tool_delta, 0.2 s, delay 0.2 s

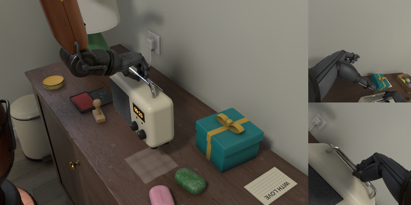R -49 471 791, 35 90 27, 71 -45 55, 0, tips 13 31 104, 18 42 105, 5 39 103, -10 38 101. L -129 272 981, 58 39 -72, -78 -1 -63, 81, tips 13 10 103, 18 -89 104, 3 -89 105, -11 -90 102. Camera 700, -1 58 81, 100 2 0

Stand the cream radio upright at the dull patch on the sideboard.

R485446511503500500500t502528486i498482491m500496498r501496499 L500500500
